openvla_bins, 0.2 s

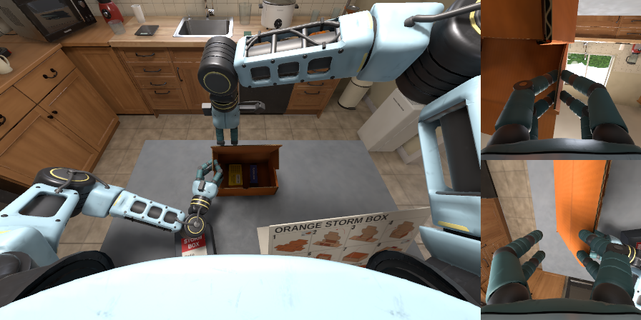R -35 -85 480, -1 33 95, 2 95 -33, 51, tips 19 -34 131, 19 34 131, -19 34 131, -19 -34 131. L -101 21 599, 18 -79 58, -98 -13 12, 0, tips 19 6 130, 19 -7 131, -19 -9 131, -19 4 130. Base. Head 0 57. Camera 663, 0 -54 -84

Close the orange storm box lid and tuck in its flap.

128 143 132 128 128 128 118 128 128 128 128 128 128 128 128 128 128 128 128 128 128 128 128 128 128 0 128 128 128 128 128 128 128 128 128 128 128 128 128 128 128 128 128
